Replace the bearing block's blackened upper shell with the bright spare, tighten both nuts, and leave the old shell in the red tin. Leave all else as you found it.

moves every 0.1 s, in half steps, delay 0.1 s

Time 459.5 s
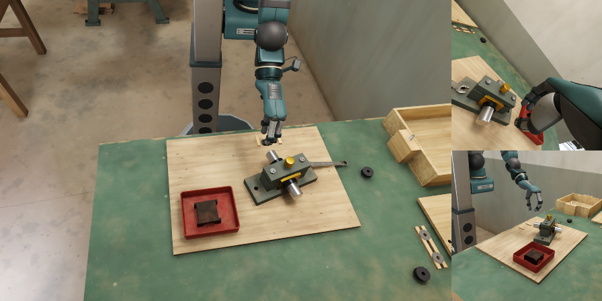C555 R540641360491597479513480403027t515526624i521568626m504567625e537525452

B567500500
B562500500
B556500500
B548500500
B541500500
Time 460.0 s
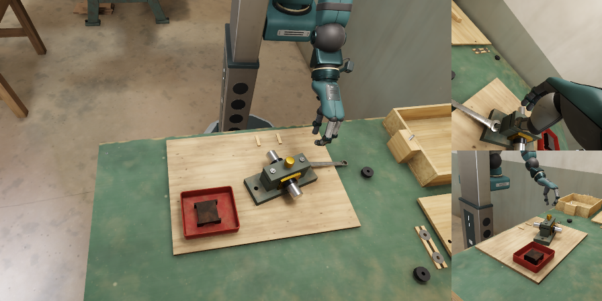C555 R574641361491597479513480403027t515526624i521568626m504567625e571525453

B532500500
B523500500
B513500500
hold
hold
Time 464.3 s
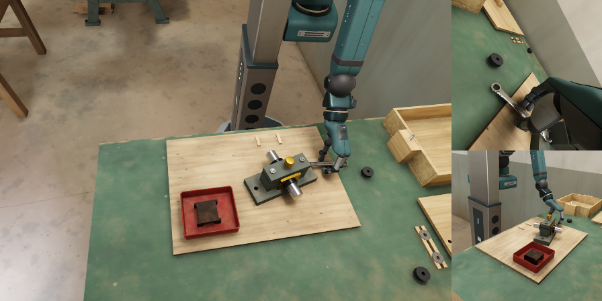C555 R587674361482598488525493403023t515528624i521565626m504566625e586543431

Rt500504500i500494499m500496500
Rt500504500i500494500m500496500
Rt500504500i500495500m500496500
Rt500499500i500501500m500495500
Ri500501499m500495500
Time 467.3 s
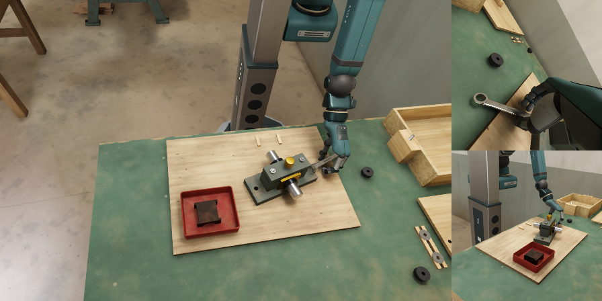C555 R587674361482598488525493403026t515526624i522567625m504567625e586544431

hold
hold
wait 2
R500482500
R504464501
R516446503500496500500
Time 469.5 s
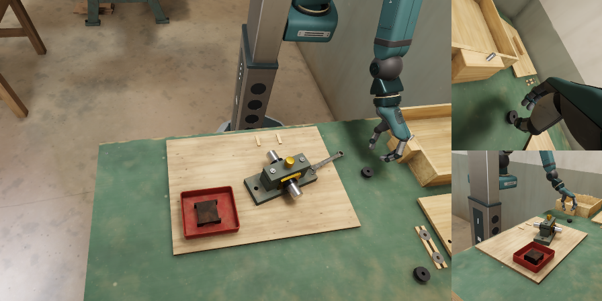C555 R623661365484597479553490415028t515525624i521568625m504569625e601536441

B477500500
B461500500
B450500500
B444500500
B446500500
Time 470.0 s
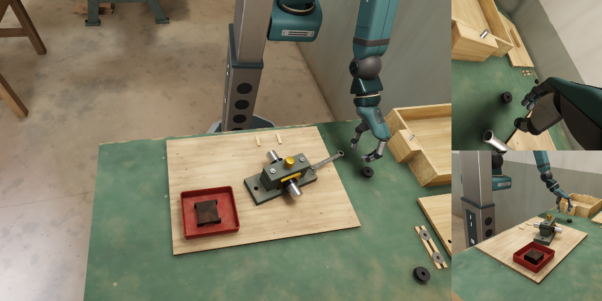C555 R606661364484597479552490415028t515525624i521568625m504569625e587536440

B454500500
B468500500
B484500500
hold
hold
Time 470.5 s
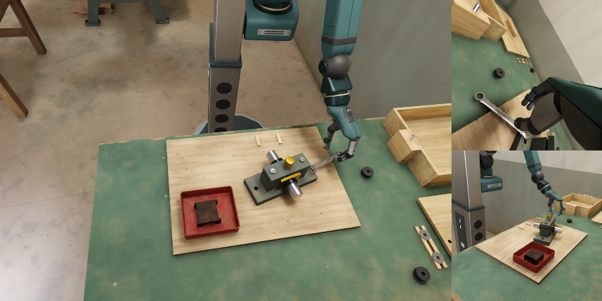C555 R589661364485597479552490415028t515525624i521568625m504569625e567536439

hold
hold
hold
hold
hold
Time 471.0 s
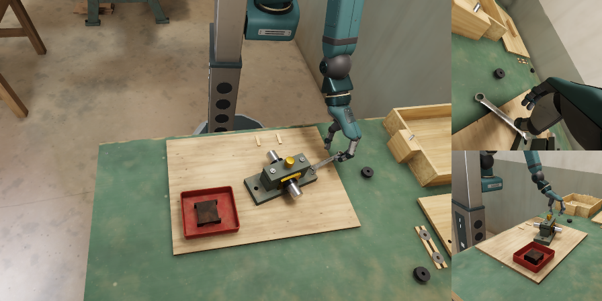C555 R589661364484597479552490415028t515525624i521568625m504569625e567536439

hold
R500518500504500501500
R500536500508500501500
R500548500510500502500
R500548498510500502500
R500542500
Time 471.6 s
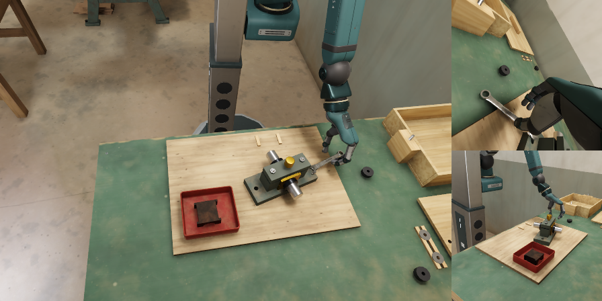C555 R589667364483597484552495415028t515525624i521568625m504569625e568539436

R500534500504500501500
R500520502
hold
hold
hold
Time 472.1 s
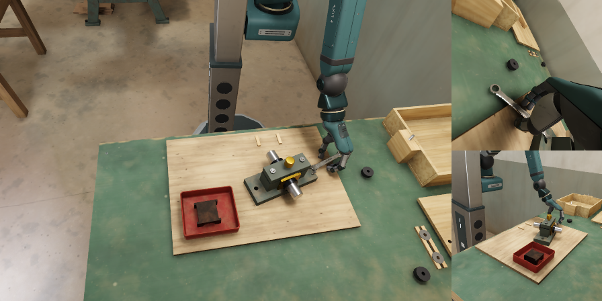C555 R589674364482598487552498415028t515525624i521568625m504569625e570544432

Rt500505500i500496500m500496500
hold
Ri500496500
Rt500504500i500496500m500496500
Rt500503500i500496500
Rt500503500i500496500m500496500
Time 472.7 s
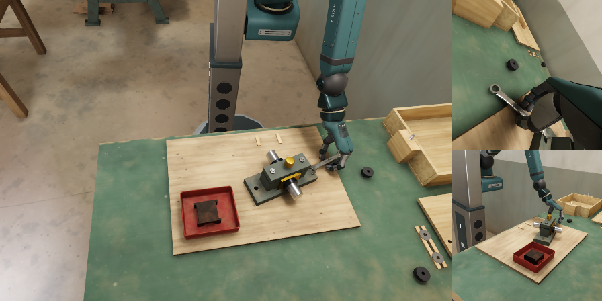C555 R589674364482598487552498415019t515530624i521564625m504565625e570544432

Rt500504500i500496500m500496500
Ri500496500m500496500
Rt500502500i500495500m500496500
Ri500499499m500501500
R500500500t500506498i500497498m500500499
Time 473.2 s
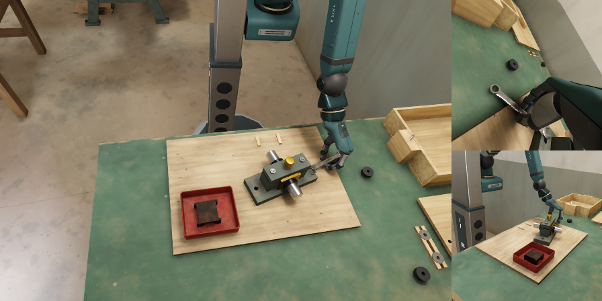C555 R589674364482598487552498415011t515533625i521559626m504560625e569544432

Rt501507497
Rt501508498i500496499m500498499
Rt500506498
Rm500497500
hold
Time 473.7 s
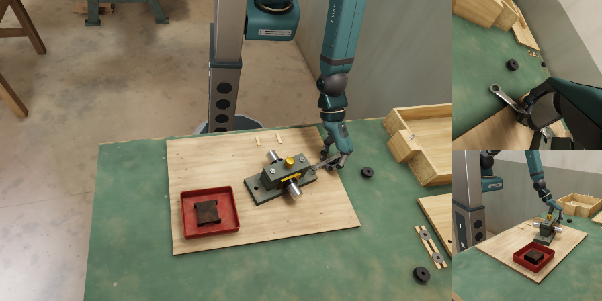C555 R589674364482598487552498415010t515535624i521559625m504561625e570544432

hold
hold
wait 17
Rt501506499m500497499
hold
hold
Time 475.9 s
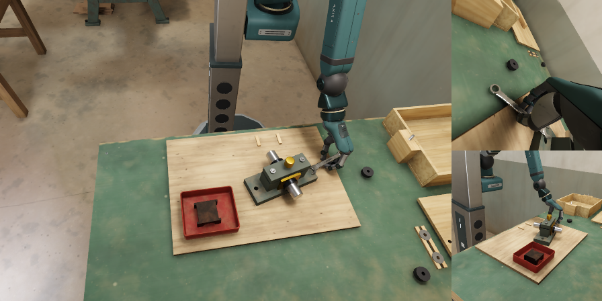C555 R589674364482598487552498415010t515534624i521559625m504560625e570544432

hold
hold
Rt502511497i499493498m501496498
Rt502518494i499489496m501494497
Rt502519493i499488496m500493497
Rt502519493i499487495m500493497
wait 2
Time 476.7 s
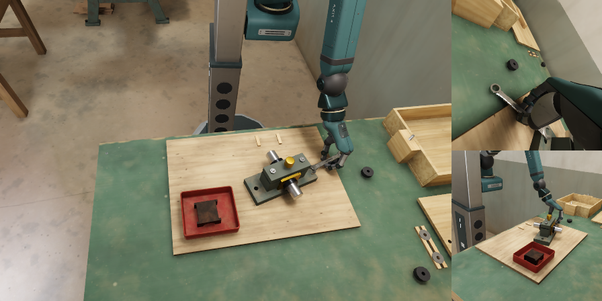C555 R589674364482598487552498415008t516535624i521558625m504559625e570544432

R500494500
R500488500
R500480500
R500476500
R500468500500504498500
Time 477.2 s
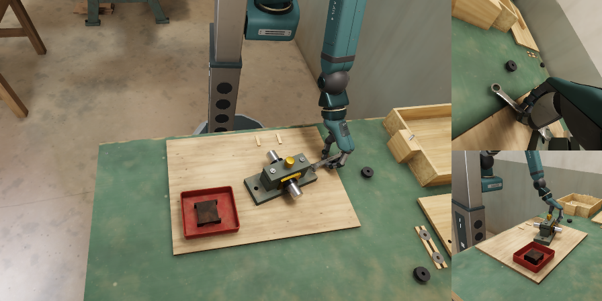C555 R589672364482598487552498415008t516535624i521558625m504559625e569542433

R498460500501506496500
R498448500503508494500
R498440500505510493500
R496438497505512493500
R494446497503514492500
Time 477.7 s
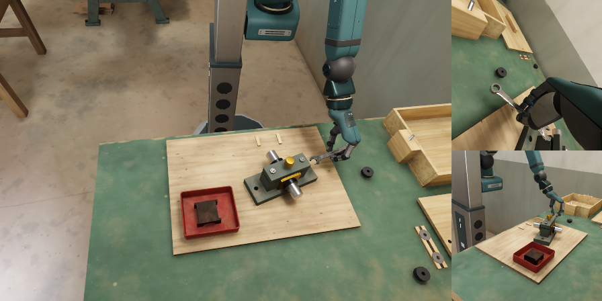C555 R589661364486598490547498412008t516535624i521558625m504559625e567535440

R489462492504516490500
R483478489506518491500
R482488487506518491500
R485494492503514492500
R490498496501508496500
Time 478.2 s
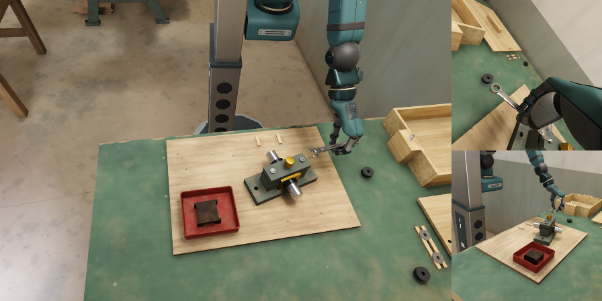C555 R587652362493600495534498406008t516535624i521558625m504559625e564531444

R494498497500504498500
hold
R500500500
R500502500
R498508500498498502500
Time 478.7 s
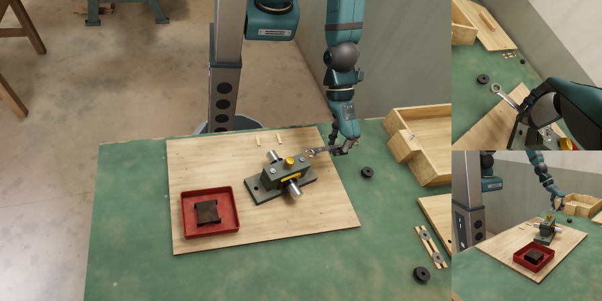C555 R586652361495600496530498405008t516535624i521558625m504559625e563531444

R494514497497496504500
R492518497
R493516495
R493510495498500502500
R493504495
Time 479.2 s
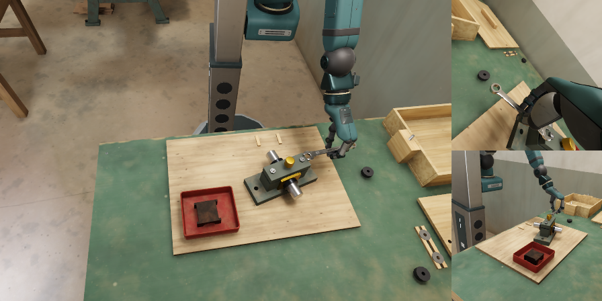C555 R584655361493600495532497405008t516535624i521558625m504559625e564533442

R492500497
R494500499500500502500
R493502503497494506500
R491504503497492508500t500519493
R495498493500504498500
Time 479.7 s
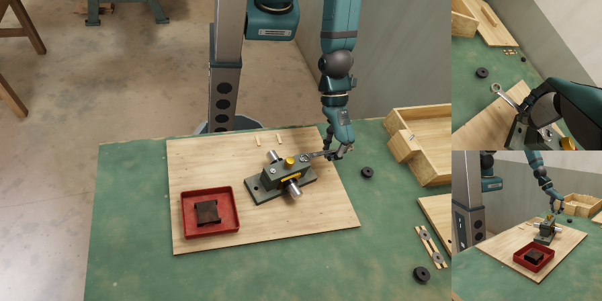C555 R583656360491599493533497406008t516535624i521558625m504559625e563534441

R499492484506516489500
R495496491503506496500
R491504505496488510500
R491504503497492508500
R497498495501506496500
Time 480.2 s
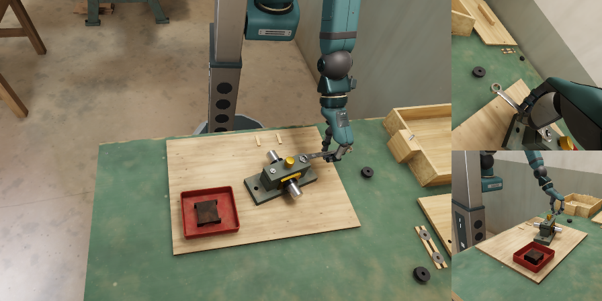C555 R581656359491599493533497406008t515535624i521558625m504559625e563534441

hold
R500498498
hold
hold
R500498500503506496500
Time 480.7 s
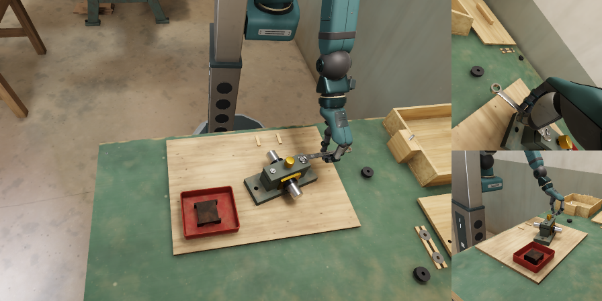C555 R581656358492600494530497405008t515535624i521558625m504559625e562534440

R498494498506514491500
R498490498508520487500
R499488496508524485500
R497486493511526483500
R498486489511526483500
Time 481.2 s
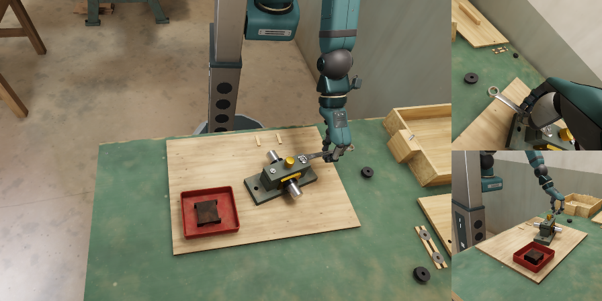C555 R581654358502600500516500401009t514535624i521557625m504560625e562533441

R498488486508522487500
R499492482504516490500t504520493i500490496
R500494478501512494500
R500494476499508496500t506522493i500493498m500495498
R500496474496504497500
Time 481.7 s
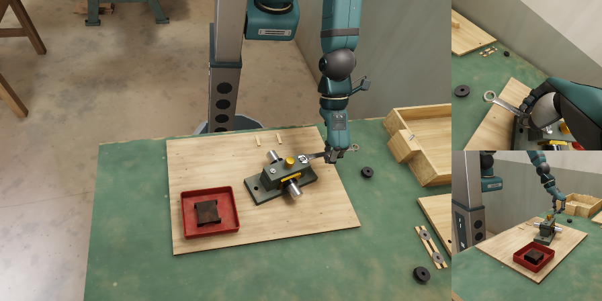C555 R581652355512599505501505400009t513532625i521554624m504558624e561534440

R500496474494502499500
hold
hold
R497498495
hold
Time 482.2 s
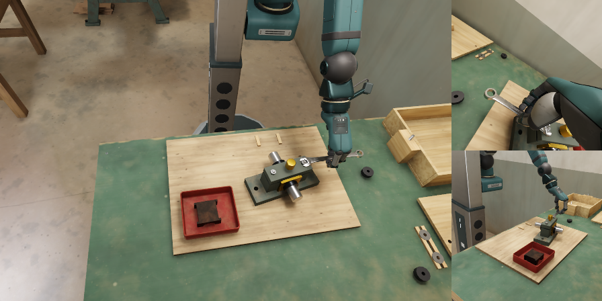C555 R582652352513599503499503400009t515532625i521555625m504558625e561535439

hold
R496500499498498502500
R498502502497494504500
R497504504497488508500t503523491i499492496
R499504506494486509500
R499506504492484511500
R500508502494484511500
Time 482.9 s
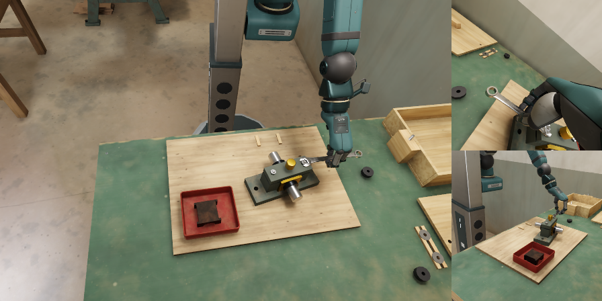C555 R582652353508600501506501400009t516535625i521557625m504559625e562535439

R502508502496488510500
R502504500497492506500
R500502500497496504500t502519493i499488496
hold
hold
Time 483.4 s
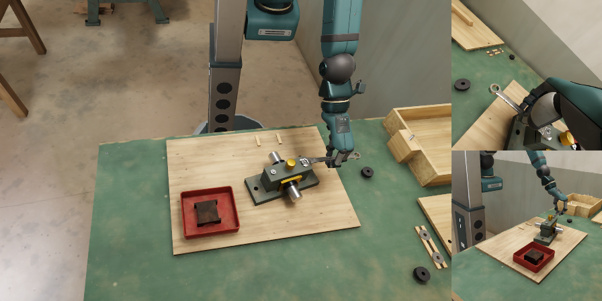C555 R582654353503600498515498401008t516535624i521558625m504559625e562535439

hold
R500500502
hold
R502500502
R503498505500498500500
R507498505
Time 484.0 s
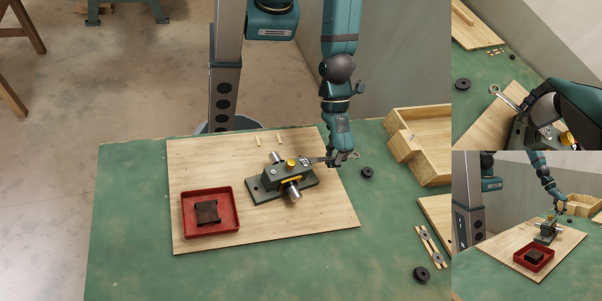C555 R582654353502600498516498401008t516535624i521558625m504559625e562535439

R511500506500498500500
R513500506500498500500
R513500506500496500500
R513496506t501519493
R513494506500498500500
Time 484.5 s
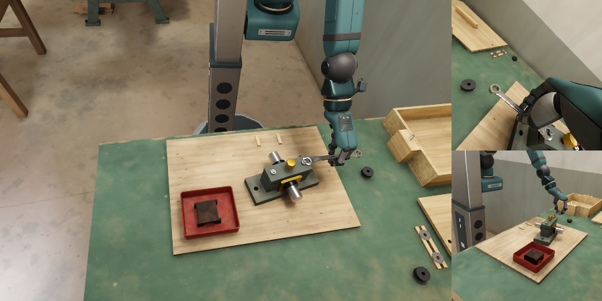C555 R585654355502600498518497402008t516535624i521558626m504559625e563535439

R509496506500498500500t501519493i499487495m500493498
Ri500491496m500497499
Rt500492503i501503501m500503502
R500500500t500496503i501499501m500499502
hold
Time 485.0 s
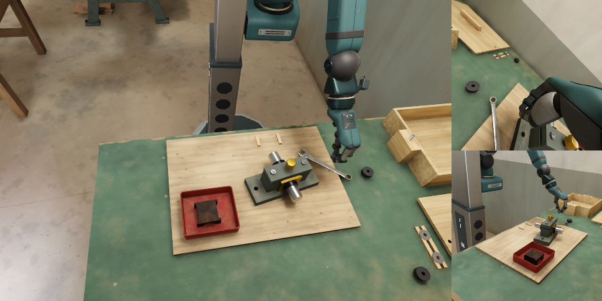C555 R586653356502600498519497402000t515544622i521553624m504553623e564534440

Rt500502501i500497501m500497501
Rt500500501i500502501m500498500
Rt499487503i499517504m501492491
Rt500470503i499533503m502486473
Rt501456500i496543499m502490458
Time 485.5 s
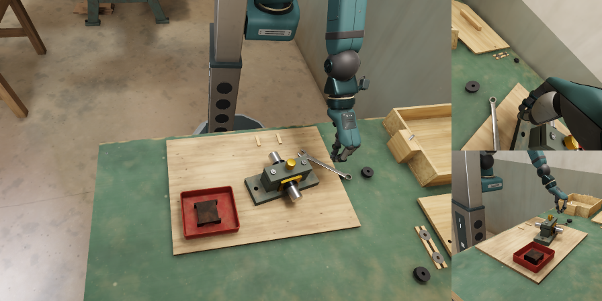C555 R586653356502600498519497402000t515538625i521557627m504550624e564534440

Ri496536495m501499460
Rt500474496i495522495
Rt500486496i497511496
Ri498505498m500502497
Rm500501499
